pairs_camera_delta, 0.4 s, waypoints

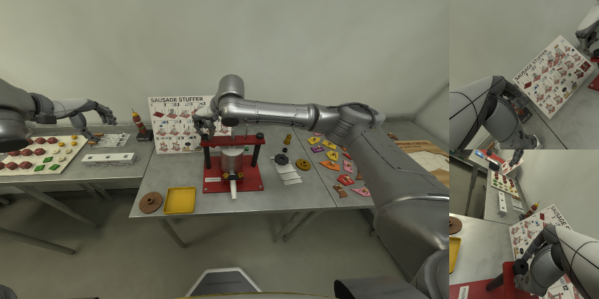R -80 -58 626, 0 69 72, -84 -39 37, 15, tips 15 29 134, 16 72 135, 7 48 67, -11 46 60. L -404 -66 510, 4 56 83, -21 82 -54, 60, tips 12 -13 134, 25 -89 135, 7 -89 136, -11 -90 132. Base. Head -3 46. Camera 637, 0 -69 -72

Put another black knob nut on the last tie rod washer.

R: position x=+1 y=+1 z=+0 rotation rx=+0.0 ry=+0.1 rz=-0.1 grip=+3 thumb thumb_x=+0 thumb_y=-2 thumb_z=+0 index index_x=+2 index_y=+2 index_z=+0 middle middle_x=+0 middle_y=+0 middle_z=+0 ring ring_x=+0 ring_y=-1 ring_z=+1 | L: position x=+0 y=+0 z=+0 rotation rx=+0.0 ry=+0.0 rz=+0.0 thumb thumb_x=+0 thumb_y=+1 thumb_z=+0 middle middle_x=+0 middle_y=-1 middle_z=+0 ring ring_x=+0 ring_y=+0 ring_z=+0 | base forward=+0 left=+0 turn_left=+0.0
